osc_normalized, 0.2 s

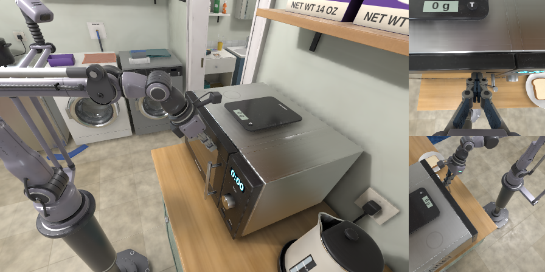R 462 -111 1164, 56 -2 -83, -4 -100 0, 0. Camera 265 -473 1531, 34 70 -63, 92 -38 7

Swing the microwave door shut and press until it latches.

[0.000, 0.000, 0.000, 0.000, 0.000, 0.000, 1.00]
